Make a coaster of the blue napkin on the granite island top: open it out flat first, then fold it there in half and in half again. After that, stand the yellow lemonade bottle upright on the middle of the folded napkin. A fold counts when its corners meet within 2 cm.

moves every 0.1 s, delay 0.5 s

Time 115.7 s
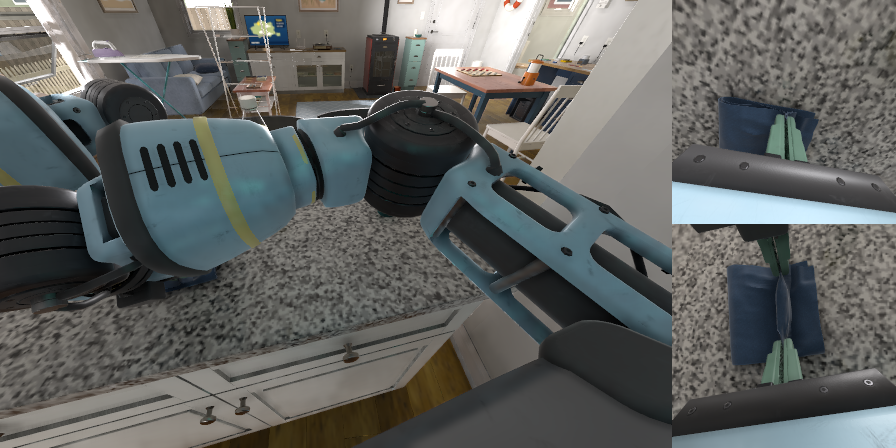C543 R439581304482585549594500535002e520529303 L431582331500600500597500525002e398530262

R504503501500500500513 L504502502500500500515
R505502502 L505502502
R506503503500500499507 L506502502500500500507
R507503503 L506502502
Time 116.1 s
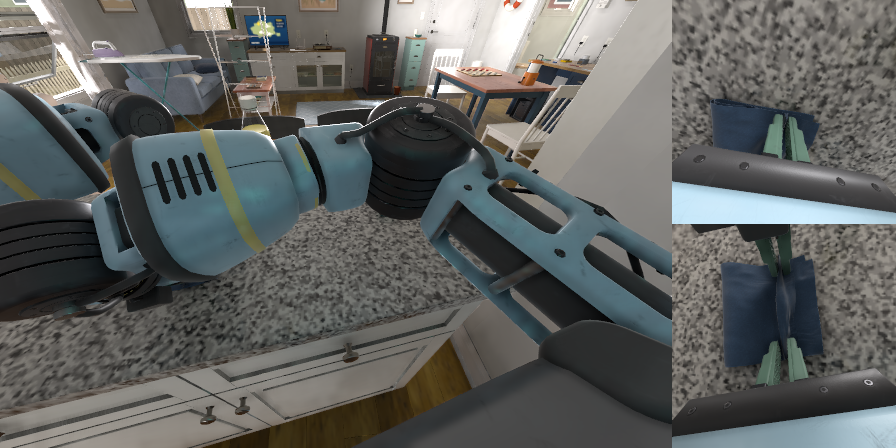C543 R439583304482585549594500535009e520530304 L432584332500600500597500525008e398530262

R507503502499500500508 L505502502500500500507
R506503502 L506502502
R505503502500500500508 L505502502499500499508
R504503502500500499500 L504502502
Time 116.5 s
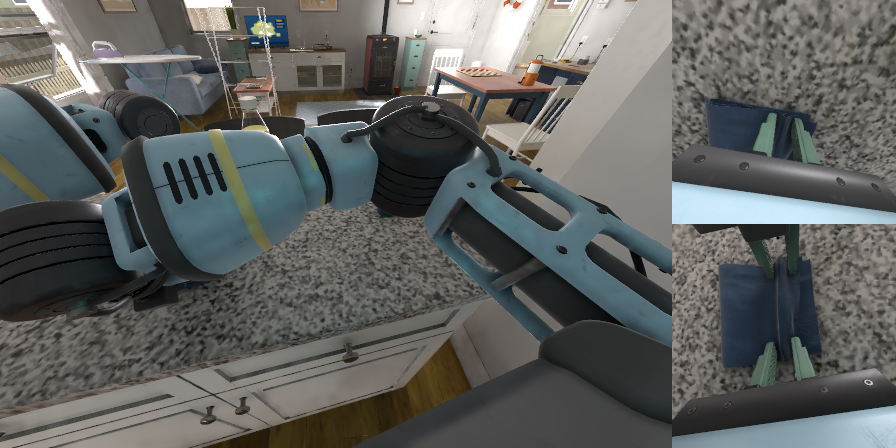C543 R441583305482585550594500535029e522529305 L434584332500600500597500525030e400530263

R503503502 L502502501500500500500
L501501501500500500497
R502501501 L500500501
R501492501 L500492500
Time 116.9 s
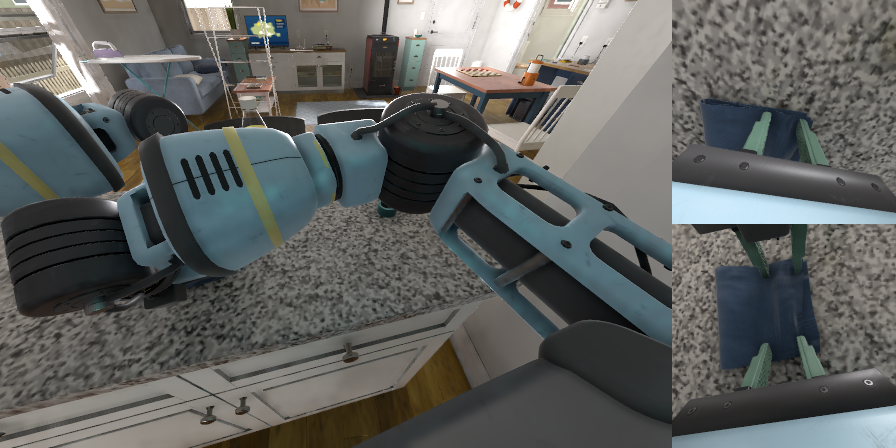C543 R443583305481585549594500535044e524529306 L436584333500600500597500525045e401531264

R500483501 L500482500
R500475500 L500474500
R500474499 L501474500
R500483500 L500483500
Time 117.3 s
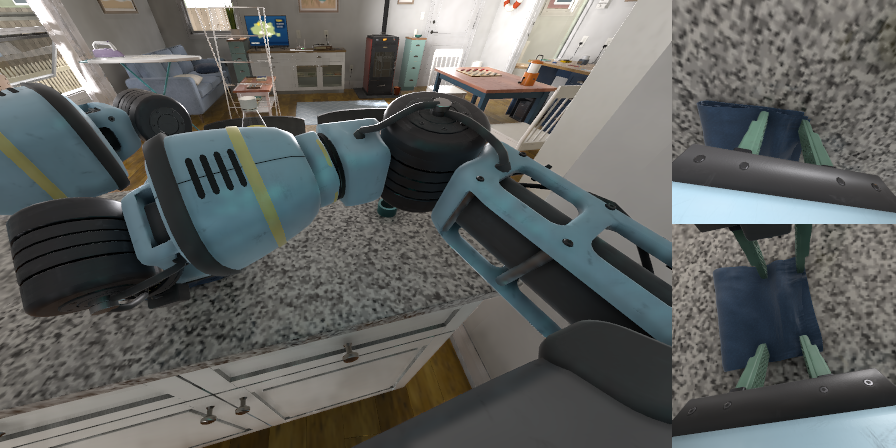C543 R444583305482585549594500535044e525529306 L437584333500600500597501525042e402531265

L500494500500500500503
hold
R500500500
hold
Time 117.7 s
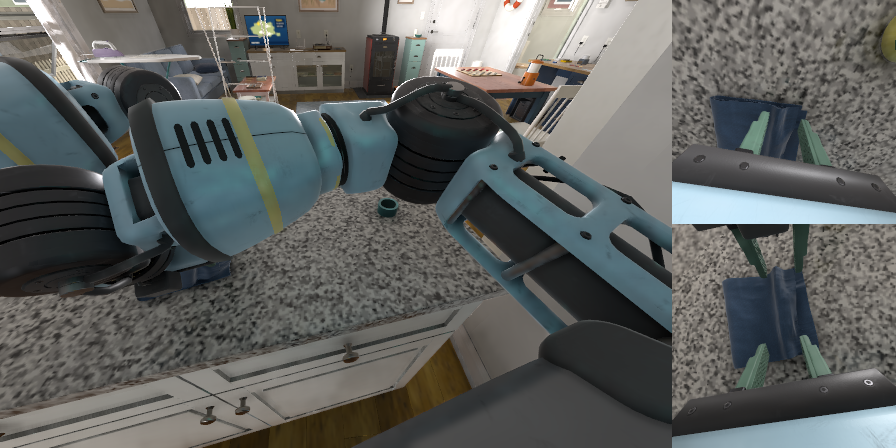C543 R444573305482585549594500535044e525524306 L437574333500600500597500525042e403527264

hold
hold
R499505501500500500492 L513508503500500500487
R498511502 L526516506500500500475e515503509
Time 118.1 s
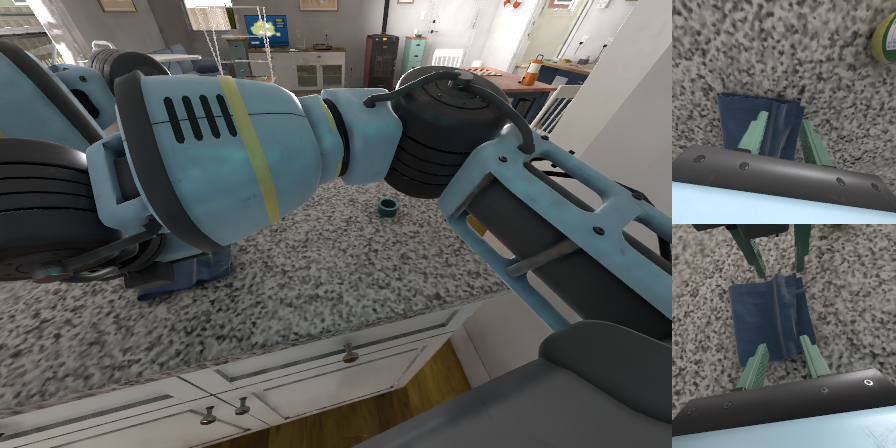C543 R444572305482585549594500535044e525524305 L437573333500600500597500525045e403526264

R499515503 L530520507
R499515502 L525519507
R499515501 L514516503
R499514500 L504512501
R500511500 L500508500
R501509500500500500503 L500507500
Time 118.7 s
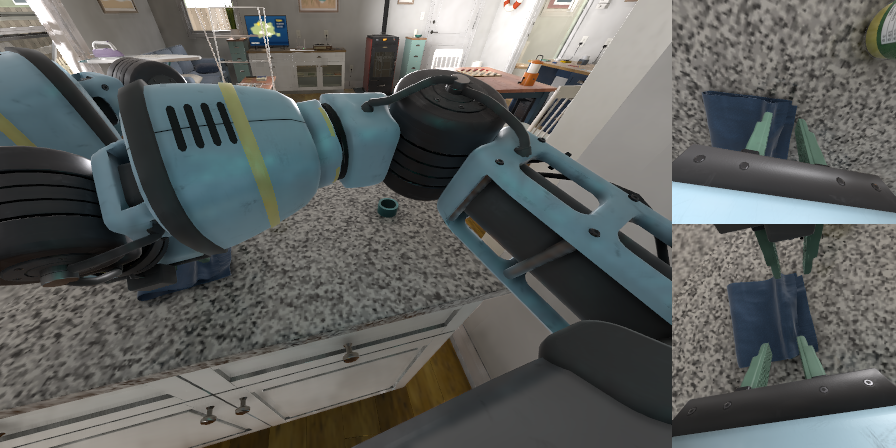C543 R443576306482585549594500535036e525525306 L445579335500600500597500525020e408527268

R503505501
R505502502
R507501503
R508501503
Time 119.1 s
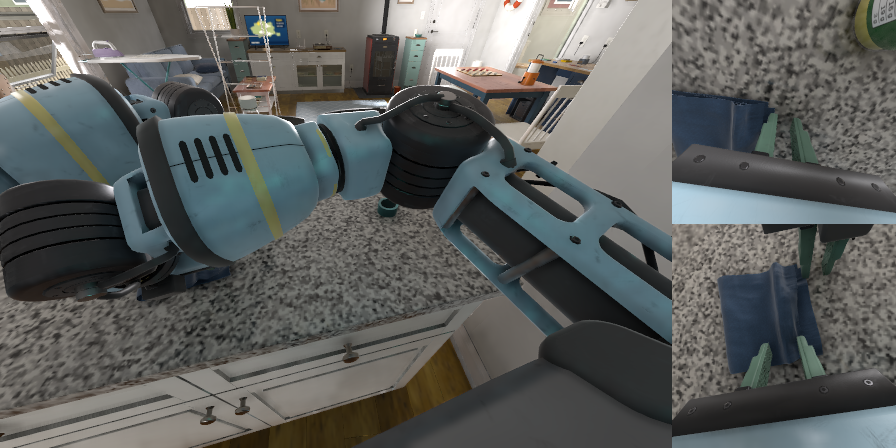C543 R443581306482585549594500535036e525528306 L449584336500600500597500525020e410530269

hold
R502500502 L500501500500500500504
R500493501 L500496500
R500485501500500500505 L499489500500501500511
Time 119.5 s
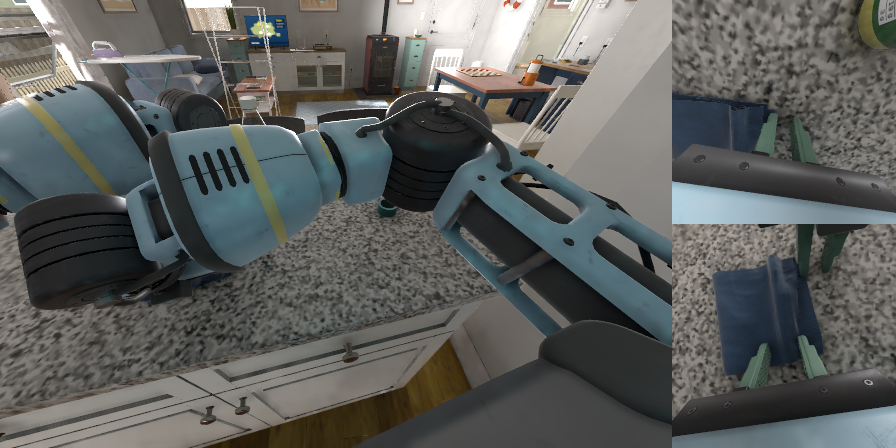C543 R445583307482585549594500535039e526529307 L449585336500600500597500525020e410531269

R500480500 L492482498
R500481500 L484480495500500500510
R500484500 L479481494
R500488500 L478485495
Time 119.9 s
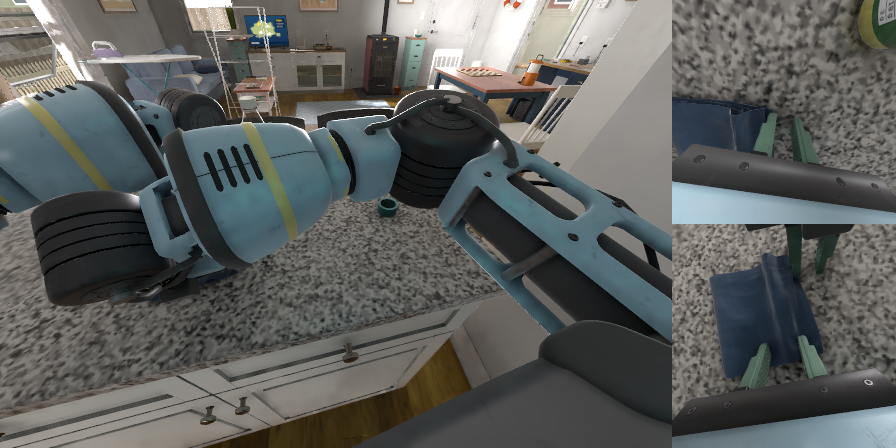C543 R446583307482585549594500535039e527528308 L449584336499600500597501525024e410530269

R500493500 L486492497
hold
L500500500500500500500
hold
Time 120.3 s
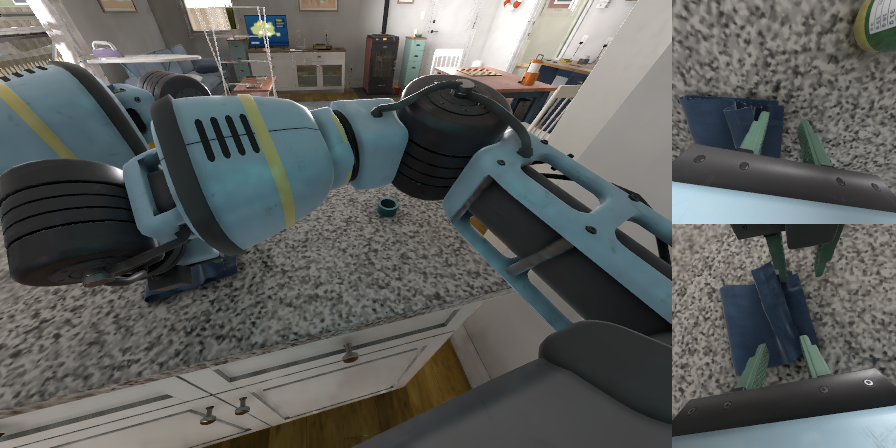C543 R446575307482585549594500535044e528524307 L445577334500600500597500525045e407527267

R500499500499500501500 L500497500
R504493500496499503500 L504484501e506489500
R508488501492497506500 L506473502500500500493e510484501
R511488504490496509500 L500477499500498500500
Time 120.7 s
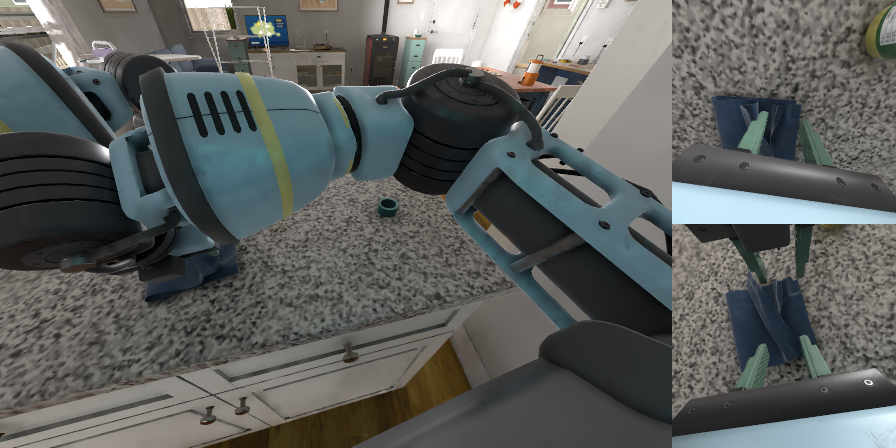C543 R446572307482585549594500535044e528523307 L440574333500600500597500525045e404526265

R511493506489496510500 L490488496500497500493
R510496508489496509500 L478495492500496500500
R509497509489496509500 L472497490500496500493
R508498509489496510500 L471498489500496500500
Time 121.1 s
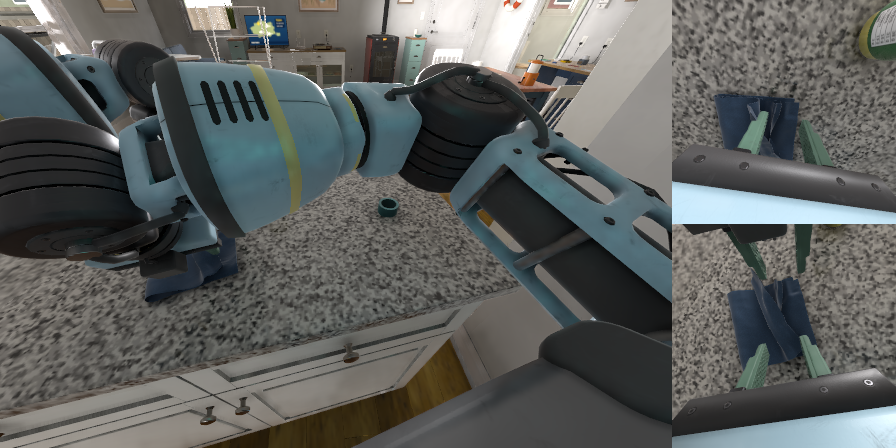C543 R448569307477587544593506537044e533523309 L441568334500600500597500525038e407522265

R507499509489495510500 L472499489500496500496
R505500509488495510500 L476502490500496500500e484499488
R503501510488496510500 L479505491499496500500e486499487
R502502510489496510500 L481508492499496500500
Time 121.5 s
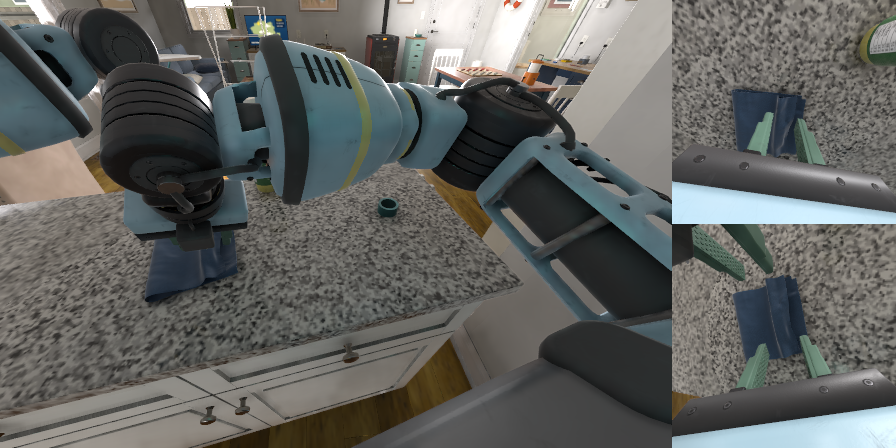C543 R453567310462588528588525540044e546529315 L433564331500600500595500530024e401521262

R501503510489496510500 L482511493500496500500
R501504509488495509500 L485512494500496500500
R501503507489496509500 L488510496500497500500
R501501504493498506500 L494505498500498500500
